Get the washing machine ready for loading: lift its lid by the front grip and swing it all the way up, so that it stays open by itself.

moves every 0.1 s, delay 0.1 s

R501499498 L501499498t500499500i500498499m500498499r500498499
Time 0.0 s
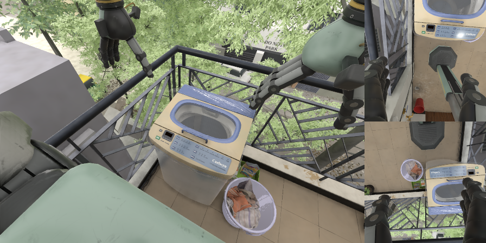C550 R555551304500600501411500546126t500425645i523574647m500574647r477574647e592476234 L458561356500600500589500454126t500576645i523426647m500426647r477426647e409483298

Lt500503498i500493497m500493497r500493497
R500500498 Lt500490504i500493497m500493497r500493497
R500500498 L500499498t500474508
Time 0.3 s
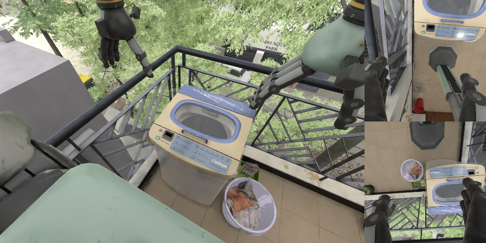C550 R555551304500600501411500546126t500425645i523574647m500574647r477574647e591476234 L458561356500600499589500454126t500575645i523424646m500424646r477424646e409483298

hold
Lt500472505
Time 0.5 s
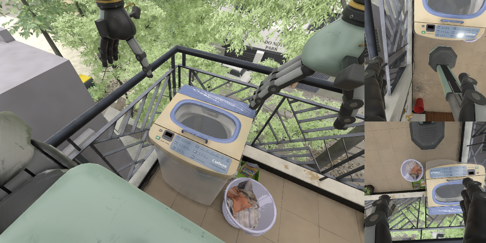C550 R555551304500600500411500546126t500425645i523574647m500574647r477574647e591476234 L458561356500600499589500454126t500568648i523420644m500420644r477420644e409483298

Lt500472503
Lt500473502
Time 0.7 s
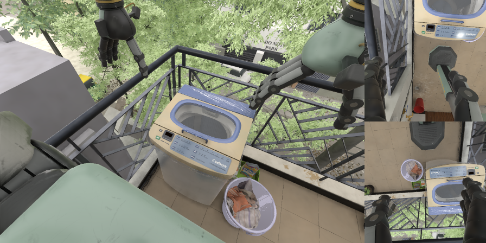C550 R555551304500600500411500546126t500425645i523574647m500574647r477574647e591476234 L458561356500600499589500454115t500552652i523419644m500419644r477419644e409483298

Lt500474500
Lt500474497
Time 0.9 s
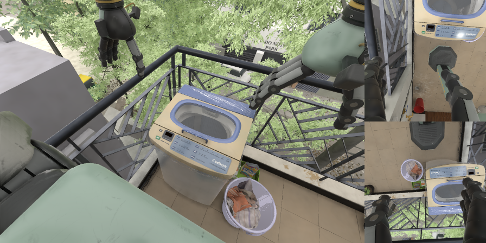C550 R555551304500600500411500546126t500425645i523574647m500574647r477574647e591476234 L458561356500600499589500454096t500533654i523419644m500419644r477419644e409483298

hold
Lt500486497
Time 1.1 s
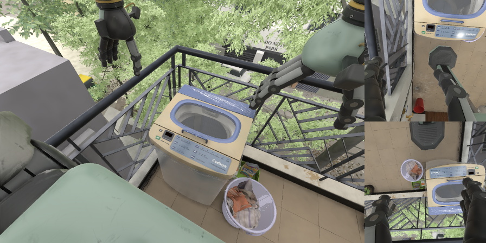C550 R555551304500600500411500546126t500425645i523574647m500574647r477574647e591476234 L458561356500600499589500454085t500522653i523419644m500419644r477419644e409483298

Lt500490496
Lt500492496
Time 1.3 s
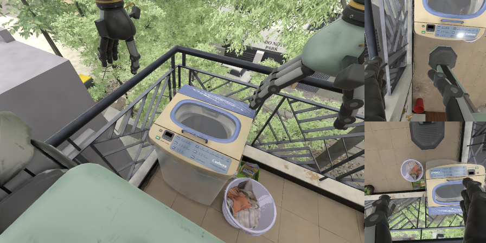C550 R555551304500600500411500546126t500425645i523574647m500574647r477574647e591476234 L458561356500600499589500454074t500511651i523419644m500419644r477419644e409483298

Lt500493496
Lt500493495
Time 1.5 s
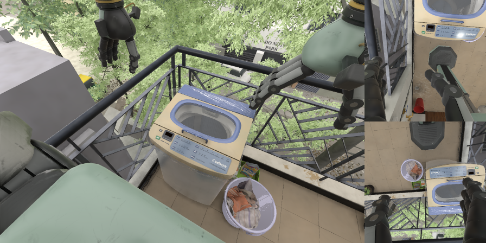C550 R555551304500600500411500546126t500425645i523574647m500574647r477574647e591476234 L458561356500600499589500454069t500506649i523419644m500419644r477419644e409483298

L501498497t500492494
L501498496t500491492
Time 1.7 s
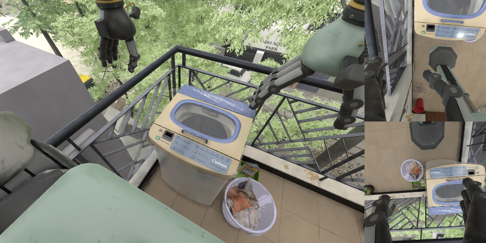C550 R555551304500600500411500546126t500425645i523574647m500574647r477574647e591476234 L458561356500600499589500454067t500504647i523419644m500419644r477419644e409483298

Lt500490490
Lt500490490
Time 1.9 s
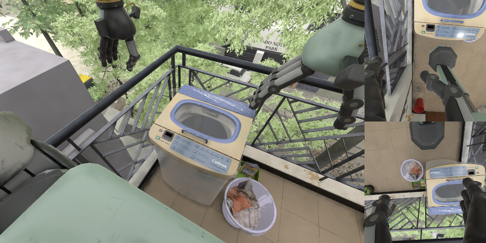C550 R555551304500600500411500546126t500425645i523574647m500574647r477574647e591476234 L458561356500600499589500454062t500499643i523419644m500419644r477419644e409483297

Lt500491489
hold
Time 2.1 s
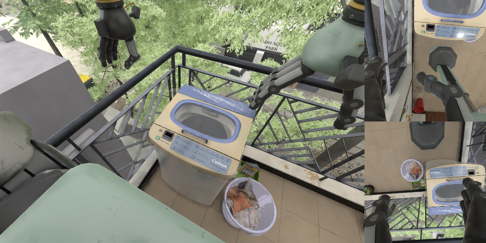C550 R555551304500600500411500546126t500425645i523574647m500574647r477574647e591476234 L458561356500600499589500454056t500492637i523419644m500419644r477419644e409483298

L500499499t500497494
L498499500500498499500
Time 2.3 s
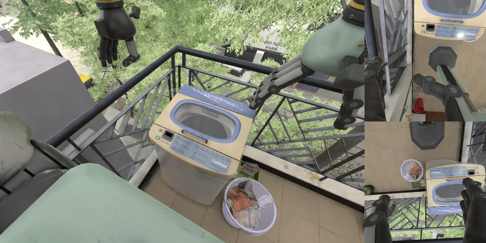C550 R555551304500600500411500546126t500425645i523574647m500574647r477574647e591476234 L458561356500600499589500454051t500488631i523419644m500419644r477419644e409483298

L494499502501496498500
L490499504501494496500
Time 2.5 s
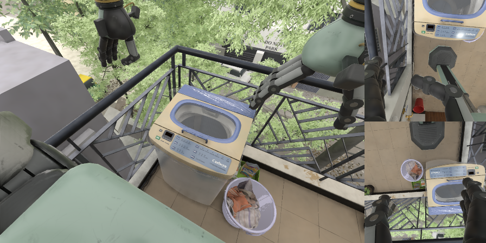C550 R555551304500600500411500546126t500425645i523574647m500574647r477574647e591476234 L458561356501600499589499455049t500486628i523419644m500419644r477419644e408483298

L487500505500492495500
L484501507500491494500t500499499
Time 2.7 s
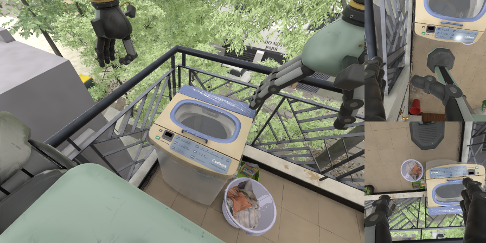C550 R555551304500600500411500546126t500425645i523574647m500574647r477574647e591476234 L455561358505600500592496461050t500487628i523419644m500419644r477419644e403486297

L481503508500489494500t500498498
L480505509499487493500t500498497
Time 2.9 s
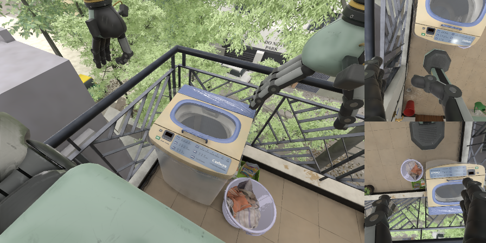C550 R555551304500600500411500546126t500425645i523574647m500574647r477574647e591476234 L451562360509600500594491468050t500486627i523419644m500419644r477419644e399489297

L478508510499486491500t500499497e478519498
L476512510498485491500t500499497
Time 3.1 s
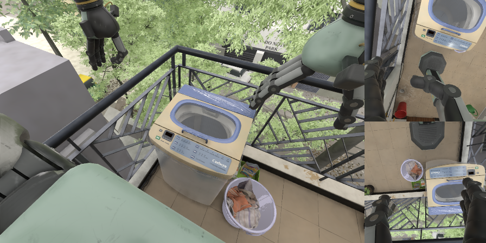C550 R555551304500600500411500546126t500425645i523574647m500574647r477574647e592476234 L447564362515599501596485478049t500485626i523419644m500419644r477419644e394494296

L475516509497484490500
L476520509496483489500t500500498
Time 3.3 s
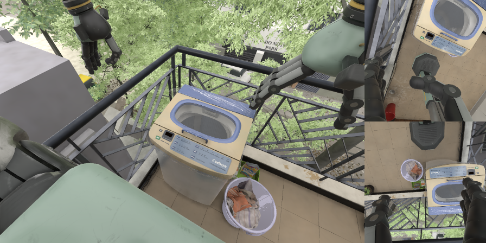C550 R555551304500600500411500546126t500425645i523574647m500574647r477574647e592476234 L442566364521598501597480487048t500485624i523419644m500419644r477419644e391496296

L478525509495483489500t500500498
L482531508493483489500t500500498
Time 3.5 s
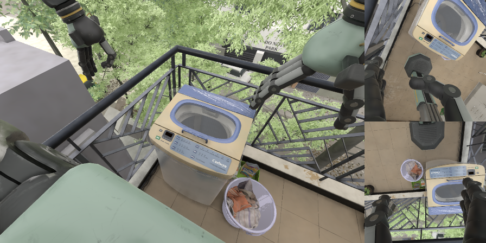C550 R555551304500600501411500546126t500425645i523574647m500574647r477574647e592476234 L436572367531595501595469503048t500485623i523419644m500419644r477419644e382508296

L487537507492484489500t500500498
L492542507490484489500t500500498
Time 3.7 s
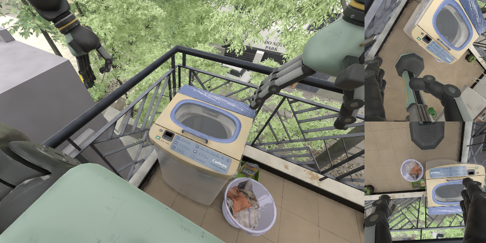C550 R555551304500600501411500546126t500425645i523574647m500574647r477574647e592476234 L433580369539592500591461517048t500485621i523419644m500419644r477419644e378518297

L499545506489485490500t500500498e489547513
L506551504487485490500e493551516
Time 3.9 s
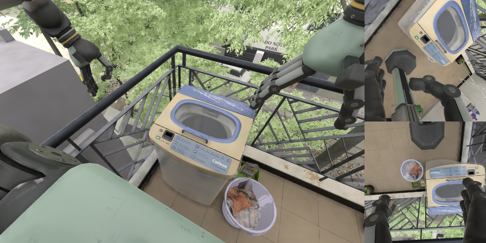C550 R555551304500600500411500546126t500425645i523574647m500574647r477574647e592476234 L432587370545589498586457527048t500485620i523419644m500419644r477419644e377522298

L515553502486487491500t500500499e499552519
L524554501484488492500t500500499e505552523
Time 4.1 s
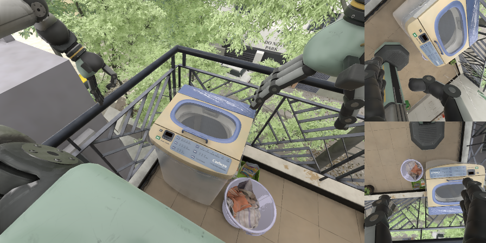C550 R556551304500600500411500546126t500425645i523574647m500574647r477574647e592476234 L434601371554584494577454545048t500485619i523419644m500419644r477419644e375539304

L533554500483489494500e510551526
L541554498482490496500t500500499e518549527
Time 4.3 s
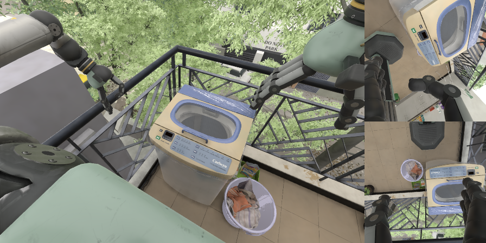C550 R556551304500600501411500546126t500425645i523574647m500574647r477574647e592476234 L438610372558581490571455554048t500485619i523419644m500419644r477419644e376544306

L548550496482491498500e523543530
L554545494482493500500e530538531
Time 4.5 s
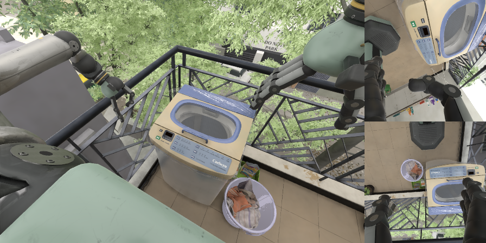C550 R556551304500600501411500546126t500425645i523574647m500574647r477574647e592476234 L450625371563576482564463567048t500485618i523419644m500419644r477419644e382560315

L556542491483495503500e536534533
L557538490484496506500e541527533
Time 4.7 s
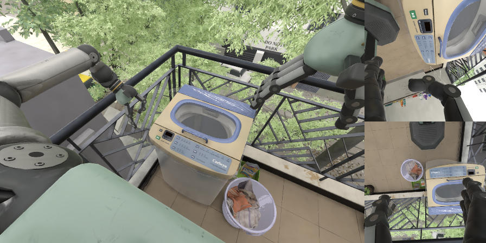C550 R556551303500600501411500546126t500425645i523574647m500574647r477574647e592476233 L459632370563574476561471573048t500485618i523419644m500419644r477419644e385564319

L558534489486498508500e545520532
L556529488489499510500e547514531
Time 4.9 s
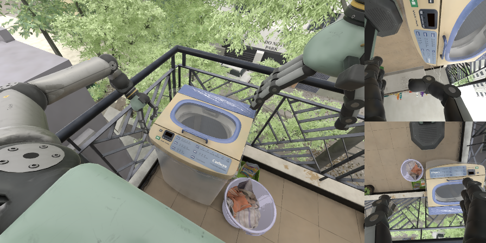C550 R555551303500600500411500546126t500425645i523574647m500574647r477574647e592476234 L474643368560573467560486578048t500485618i523419644m500419644r477419644e399572330

L553524488491499512500e549509529
L547519490494500514500e550502526
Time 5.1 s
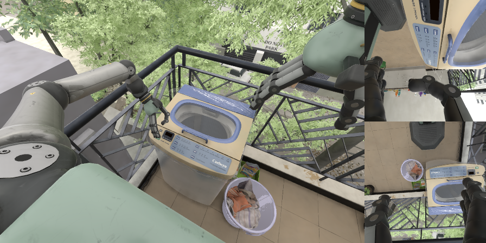C550 R555551303500600500411500546126t500425645i523574647m500574647r477574647e592476233 L486650365554574461561497579048t500485618i523419644m500419644r477419644e409574335

L544516492496501515500e554496525
L538512495499500516500e552492521
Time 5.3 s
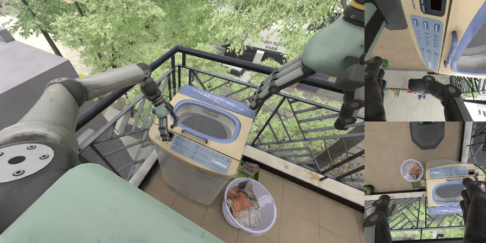C550 R555551303500600500411500546126t500425645i523574647m500574647r477574647e592476233 L494653364548577458561505579048t500485618i523419644m500419644r477419644e414574339

L534509498502500516500e550488517
L528506501504500516500e548485513
